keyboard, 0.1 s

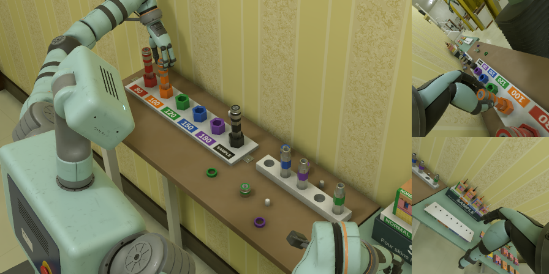R 207 908 633, 0 100 0, 82 0 57, 81, tips 13 -10 103, 18 89 104, 3 90 105. L -173 1114 1527, 0 100 -1, -62 1 78, 21, tips 19 -22 104, 20 -58 106, 4 -53 105. Base. Camera 1237, -3 67 74, 100 5 0

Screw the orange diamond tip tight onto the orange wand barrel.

L> z3 index 0 -3 0 middle 0 -1 0
